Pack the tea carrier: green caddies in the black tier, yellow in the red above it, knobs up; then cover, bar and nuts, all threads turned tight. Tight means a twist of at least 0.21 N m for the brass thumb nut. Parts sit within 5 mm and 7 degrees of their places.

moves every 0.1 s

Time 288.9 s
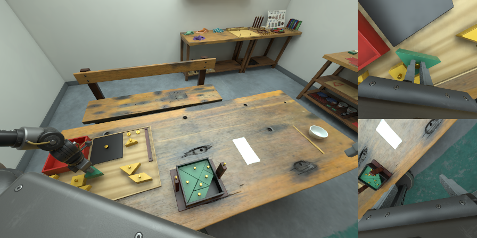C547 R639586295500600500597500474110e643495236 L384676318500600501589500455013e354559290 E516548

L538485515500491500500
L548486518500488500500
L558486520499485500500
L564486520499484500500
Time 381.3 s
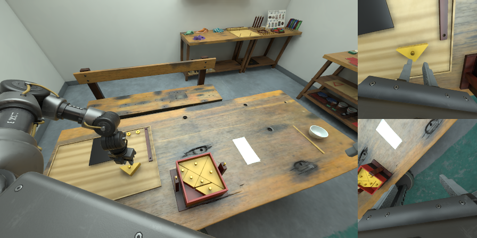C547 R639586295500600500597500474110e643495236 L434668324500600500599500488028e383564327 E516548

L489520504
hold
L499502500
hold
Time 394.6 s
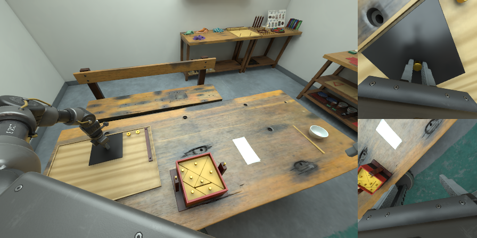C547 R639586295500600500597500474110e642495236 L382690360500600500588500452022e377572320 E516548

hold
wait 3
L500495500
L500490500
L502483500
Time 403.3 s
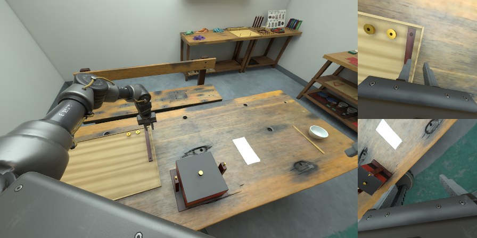C547 R639586295500600500597500474110e643495236 L451675387501600500596499527030e423568345 E516548

L489516513
L495511506500499500500
L499505501500499500500
hold
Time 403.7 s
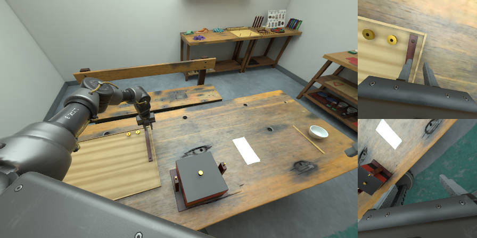C547 R639586295500600500597500474110e642495236 L448679389500600500596500529030e426572345 E516548

hold
hold
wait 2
L500500496
L499500489
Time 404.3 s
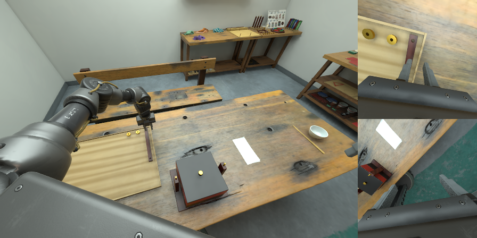C547 R639586295500600500597500474110e642495236 L449679389500600500596500529030e425572345 E516548

L498501478
L498504470
L498512465
L498520466e484508494
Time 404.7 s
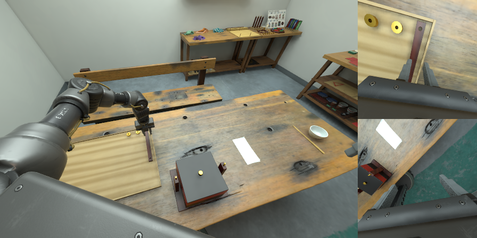C547 R639586295500600500597500474110e642495236 L448681378500600500596500529030e417572343 E516548

L499525474e493512495
L500524483
L500519492
L500513497
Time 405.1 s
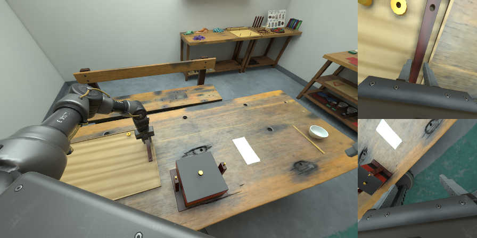C547 R639586295500600500597500474110e642495236 L448690370500600500596500529030e415577341 E516548

L500507500
L500504499
L500502500
hold
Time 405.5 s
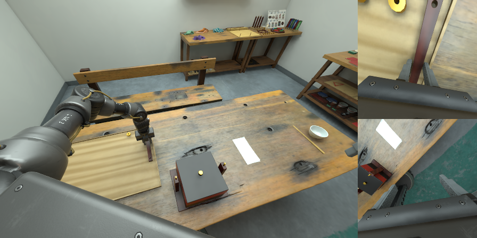C547 R639586295500600500597500474110e642495236 L448692370500600500596500529030e416578341 E516548

hold
L500500500500500500470
hold
hold
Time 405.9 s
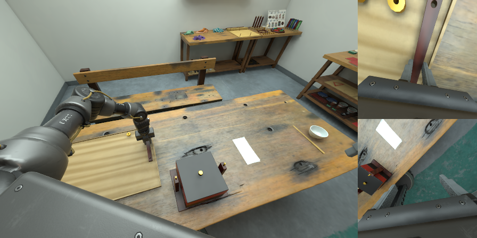C547 R639586295500600500597500474110e642495236 L448693370500600500596500529024e416578341 E516548

hold
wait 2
L499495500
L500488500
L501478499500501500500
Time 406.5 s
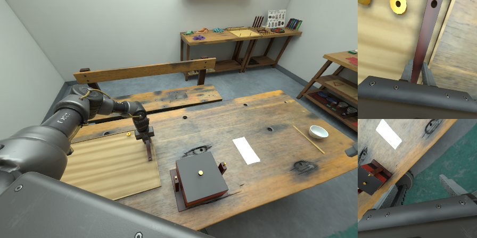C547 R639586295500600500597500474110e642495236 L448690370500600500596500529023e415577341 E516548

L504471496
L509465491500503500500
L516463485500505500500
L525463476499509500500
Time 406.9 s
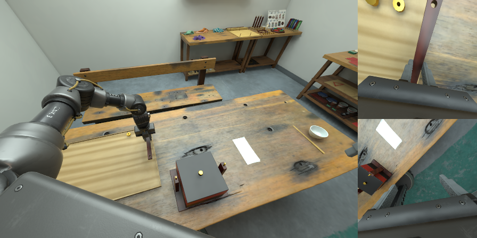C547 R639586295500600500597500474110e642495236 L453676366500600501597500524023e411568342 E516548

L532463469499511500500e507475506
L541463461499514500500e517477508
L547463455500516500500e528477510
L552463451500517500500
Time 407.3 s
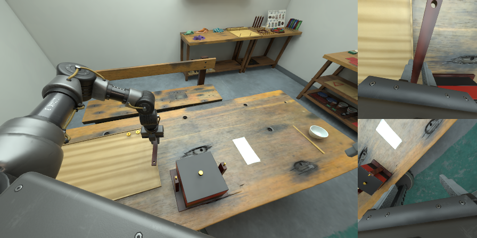C547 R639586295500600500597500474110e642494236 L470660350501600501600499504023e417558345 E516548

L552463450499517501500
L553463450499517501500
L552465450499517500500
L553470449499518500500
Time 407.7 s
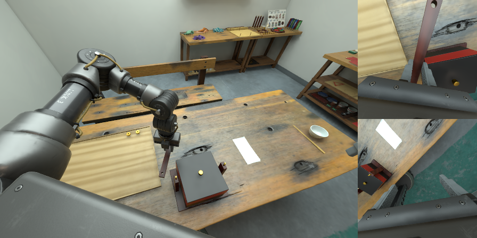C547 R639586295500600500597500474110e642495236 L491645331500600501598500480023e437550349 E516548

L551478450499517500500e568486495
L549489453500516500500e567492492
L544498458500514500500e560500489
L536503465499512500500e550505487
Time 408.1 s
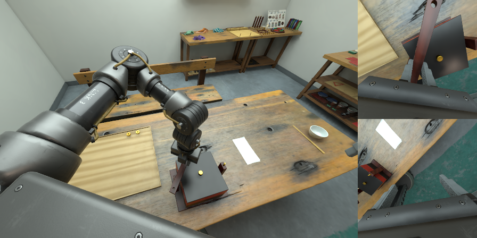C547 R639586295500600500597500474110e642495236 L510642313500600500592500460023e464547346 E516548

L528504473499510500500
L519503482500507499500
L511504489500504499500
L504502495
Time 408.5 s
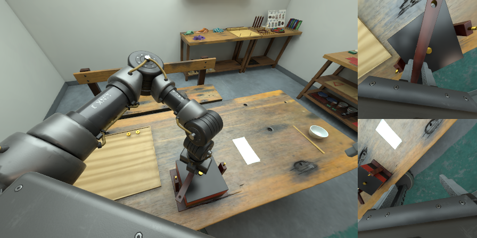C547 R639586295500600500597500474110e642495236 L518644306501600500588500452023e476549342 E516548

hold
hold
hold
hold
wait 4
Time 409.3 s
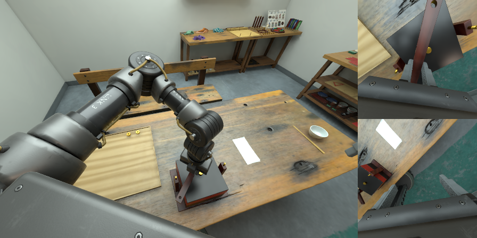C547 R639586295500600500597500474110e642495236 L518644306501600500588499452023e476549342 E516548

L502500501500505500500
L505500501500511500500
L509500502500521501500
L513499503500530500500
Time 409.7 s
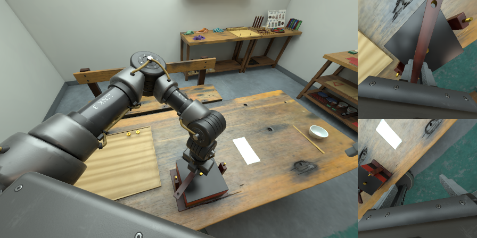C547 R639586295500600500597500474110e642495236 L520644307500600500576500435023e478549342 E516548

L516499504500536500500
L517500505500539500500
L513502504501533500500
L510504503501525499500
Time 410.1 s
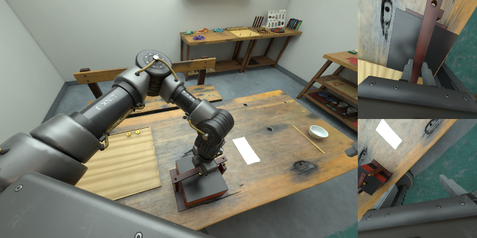C547 R639586295500600500597500474110e642495236 L526644308500600500536500407023e482547340 E516548

L505505501500514499500
L502504501
L500502500500501500500
hold
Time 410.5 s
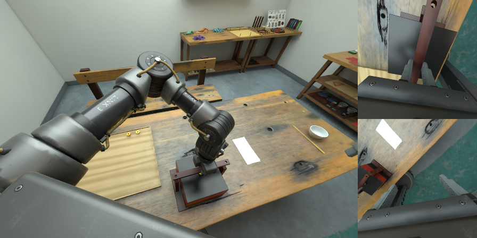C547 R639586295500600500597500474110e642495236 L527646309500600500528500404023e483548339 E516548

hold
hold
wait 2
L499500501
L499502501e501499499
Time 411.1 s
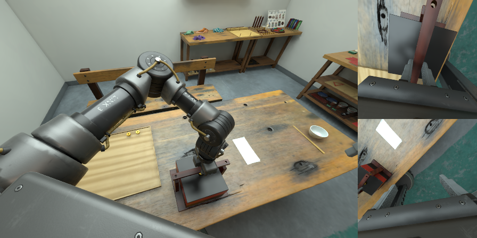C547 R639586295500600500597500474110e642495236 L527646309500600500528500404023e483548339 E516548

L499504500e501500500
Re500500500 L500505499
L500506500
L500507500
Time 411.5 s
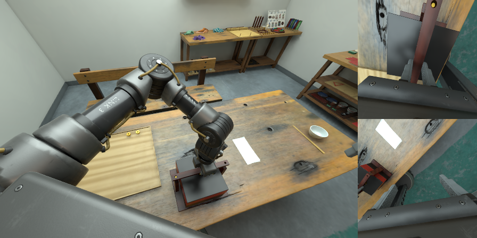C547 R639586295500600500597500474110e642495236 L527648309500600500528500404023e483550339 E516548

L500505500
L499506499
L499506499
L500506500
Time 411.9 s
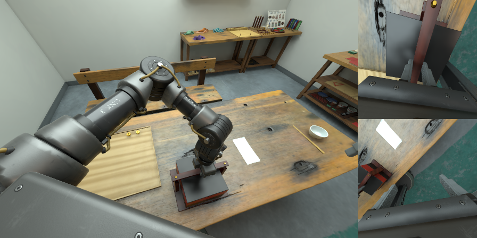C547 R639586295500600500597500474110e642495236 L527651309500600500528500404023e483552339 E516548

L500506500
L500506500
L500505500
L500505500
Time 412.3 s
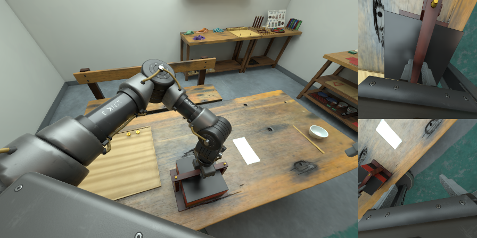C547 R639586295500600500597500474110e642495236 L528653309500600500528500404023e484554339 E516548

L499503500
hold
L499502500
hold
L499500500500500500500
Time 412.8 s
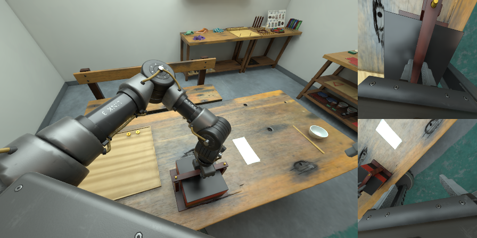C547 R639586295500600500597500474110e642495236 L528653309501600500528500404023e484554339 E516548

hold
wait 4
L500500500500500501513
hold
hold
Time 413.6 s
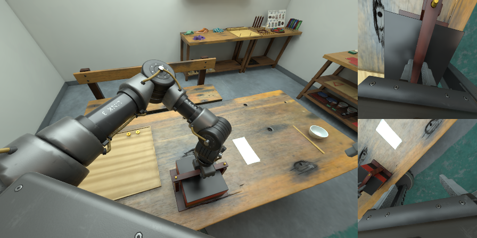C547 R639586295500600500597500474110e642495236 L527653309500600500528500404024e484554339 E516548

L499500500
hold
L499497500
L500493500
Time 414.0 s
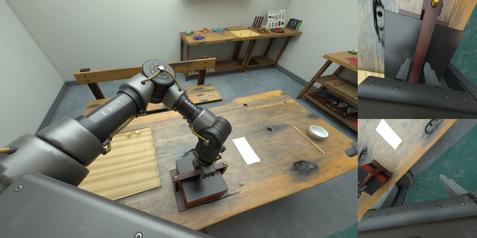C547 R639586295500600500597500474110e642495236 L527653309500600500528500404036e484554339 E516548

L499489501
L497487502500499500503
L490489507500497500500
L482493512500495500500
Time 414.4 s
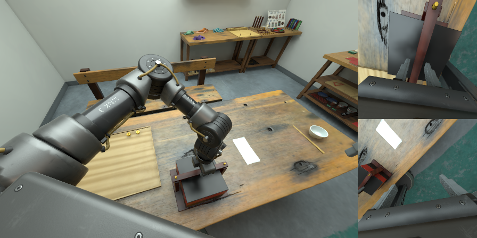C547 R639586295500600500597500474110e642495236 L525648310500600500530500404039e481550340 E516548

L471498519500492500500
L462501525499489500500
L453506532499486500500
L447510537500484500500
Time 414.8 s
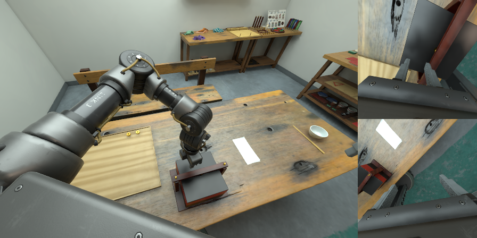C547 R639586295500600500597500474110e642495236 L511648319500600500543500410039e465550346 E516548

L442514540500484500500e434505512
L441516541500483500500e433504506
L440516541500482500500
L441516540500482500500
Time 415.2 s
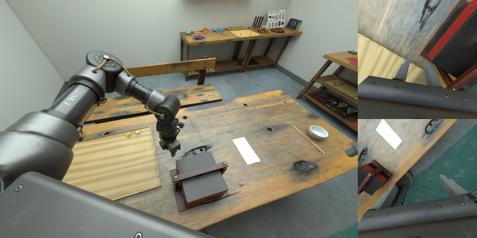C547 R639586295500600500597500474110e642495236 L488655335500600500564500423039e438552349 E516548

L440517540500483500500
L441517541501483500500
L441517541501483500500
L441516541500483500500e456504487
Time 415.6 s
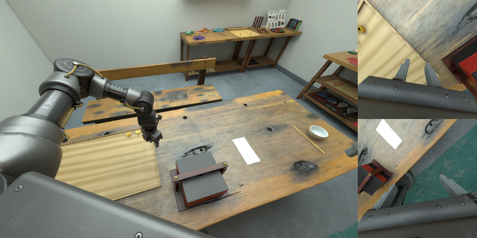C547 R639586295500600500597500474110e642495236 L463662351500600500580500440039e414556345 E516548

L440516541500482501500
L441516541501482500500
L442516540501483500500e471517486
L440517540500483500500e479519489
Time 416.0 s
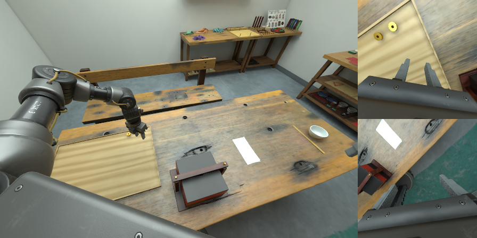C547 R639586295500600500597500474110e642495236 L438668368500600500593500462039e400560339 E516548

L445516537500484500500e490515493
L449516535501485500500e498514498
L459516530501488501500
L467517523501490501500
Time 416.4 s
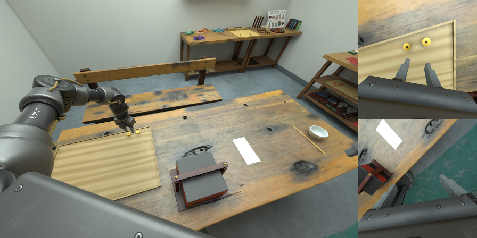C547 R639586295500600500597500474110e643495236 L417675381500600499598500482039e399566337 E516548

L480516516501493500500
L487516510
L494511505500498500500
hold
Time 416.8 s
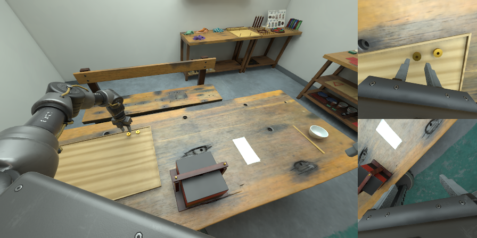C547 R639586295500600500597500474110e642495236 L411681386500600500599500488039e403572338 E516548

hold
hold
hold
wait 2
L500505500
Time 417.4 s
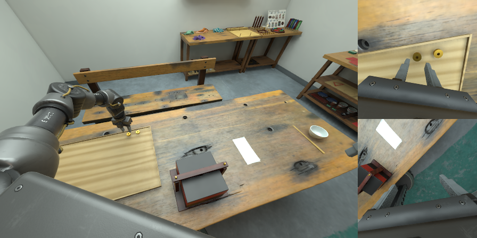C547 R639586295500600500597500474110e642495236 L411681386500600500599500489039e403572338 E516548

L499511501
L499519501
L500523502
L500522501
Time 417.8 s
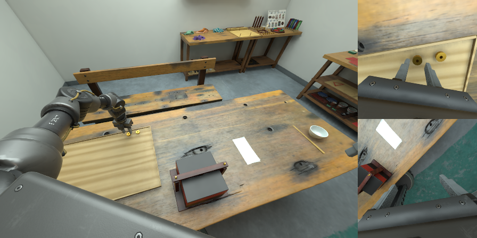C547 R639586295500600500597500474110e642495236 L411688387500600499599500489039e407578338 E516548

L500515501
L500509500
L500505500
hold
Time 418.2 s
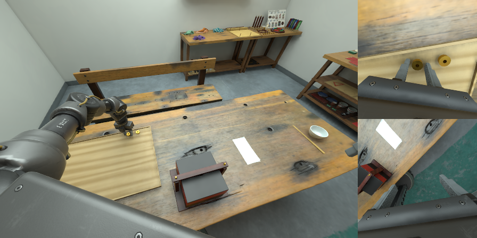C547 R639586295500600500597500474110e642495236 L410692387500600499599500489039e411583338 E516548

L500500500
hold
L500500500501500500461
hold
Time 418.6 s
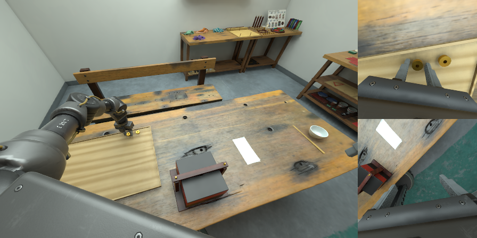C547 R639586295500600500597500474110e642495236 L411692387500600500599500489037e410583338 E516548

hold
hold
hold
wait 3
L500496500
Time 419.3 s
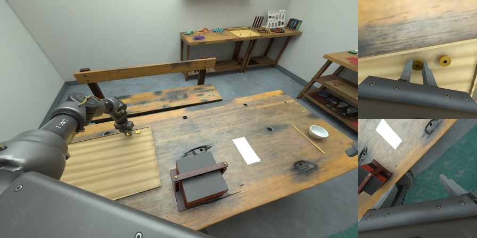C547 R639586295500600500597500474110e642495236 L411692387500600500599500489025e410582338 E516548

L500491500
L502485499
L504480496499498500500
L509477490499495500500
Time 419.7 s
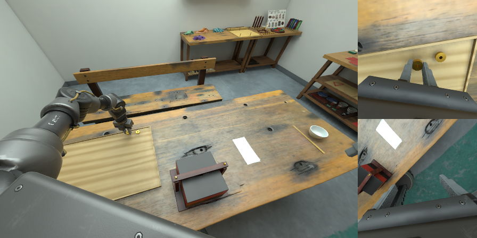C547 R639586295500600500597500474110e642495236 L412686386500600500600500491025e406577338 E516548

L516476483500491500500
L526475474500487500500
L534475467499482500500
L542476460499478500500e485486495
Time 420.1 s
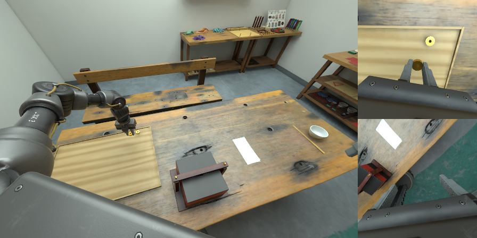C547 R639586295500600500597500474110e642495236 L423676375500600500599500512025e397569335 E516548

L547476455499475500500e491489497
L550477451499473500500e498494500
L553476448499472500500e506496504
L553477448499472500500
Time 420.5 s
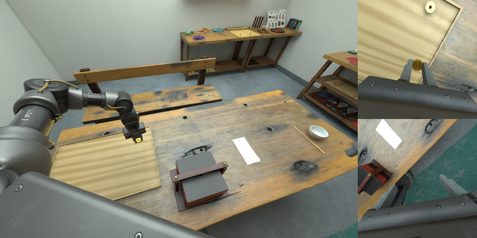C547 R639586295500600500597500474110e642495236 L444666356500600501588500548025e395566335 E516548

L553477449499472500500
L553477449499472500500e533498516
L554477448499472500500e548486522
L554476448499472500500e562477524
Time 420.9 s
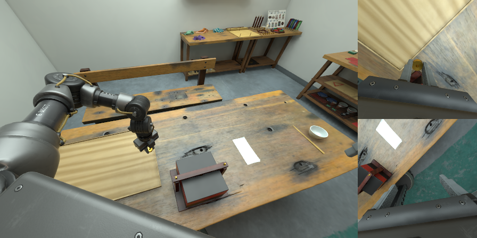C547 R639586295500600500597500474110e643495236 L465657336500600501563499578025e408564341 E516548

L553477448499472500500e571473522
L553476448499472500500e582475515
L552477449499472500500e587472509
L549477452499474500500e587471500
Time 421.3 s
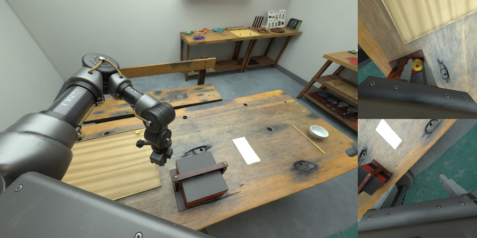C547 R639586295500600500597500474110e642495236 L487646316501600501529499596025e438553349 E516548

Re500498501 L544479455499476501500e579475493
L536488464499480500500e562489489
L528498472499484500500
L518503482499490500500
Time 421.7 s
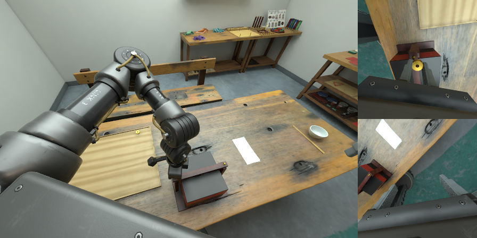C547 R639586295500600500597500474110e642495236 L500643303500600500503500600025e465548346 E516548

L511505488499494500500
hold
L502501498
hold
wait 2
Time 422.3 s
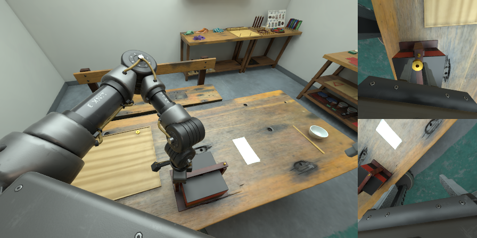C547 R639586295500600500597500474110e642495236 L503644300500600500500500600025e470549344 E516548

hold
L499500500
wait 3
L499500500
L497501500
L495502500
L494502500
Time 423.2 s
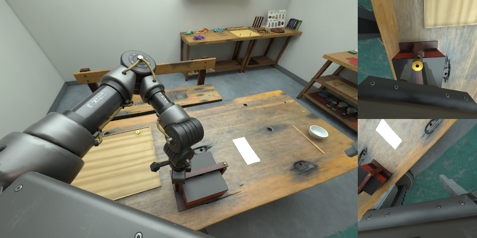C547 R639586295500600500597500474110e642495236 L501645300500600500500500600025e469550345 E516548

L494502501
L494502501
L495503500
L496503500
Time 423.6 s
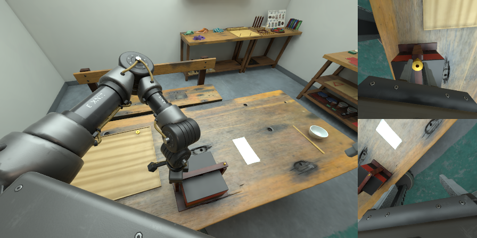C547 R639586295500600500597500474110e642495236 L499646301500600500500500600025e467551345 E516548

L498503500
L499504500
L500505500
L500505500
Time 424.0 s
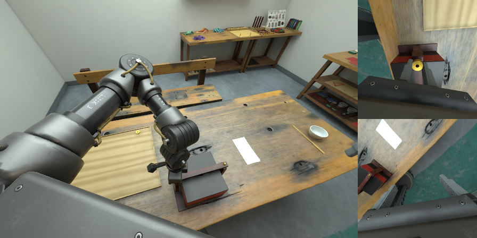C547 R639586295500600500597500474110e642495236 L499648301500600500500500600025e467553345 E516548

L500505500
L499506500
L499506499
L500500500
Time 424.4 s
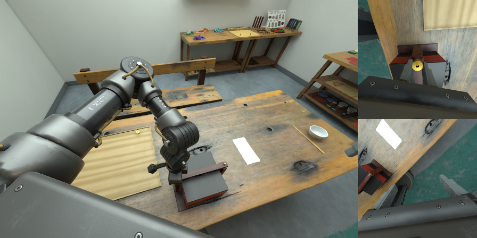C547 R639586295500600500597500474110e642495236 L499649301500600500500500600025e467555345 E516548

hold
hold
hold
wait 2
L499500500
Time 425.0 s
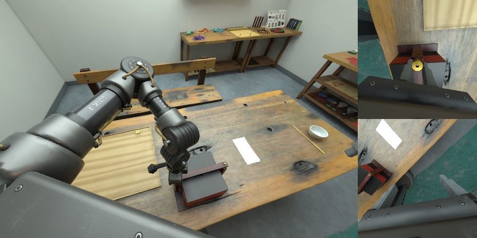C547 R639586295500600500597500474110e642495236 L499649301500600500500500600025e467555345 E516548

L499500500501503500500
L499500500501509500500
L499500500500519500500
L499500500500530500500
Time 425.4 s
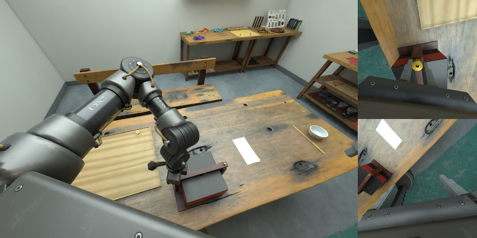C547 R639586295500600500597500474110e642495236 L499649301500600500518500598025e467555345 E516548

L499500500500543500500
L499500500500555500500
L499500500500560500500e501497500
L499500500500561500500
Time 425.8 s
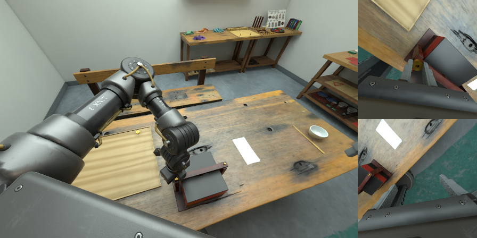C547 R639586295500600500597500474110e642495236 L499650301500600500580500560025e467555345 E516548

L499500500500561500500
L499500500500562500500
L499500500500562500500
L499500500500562500500e500500500
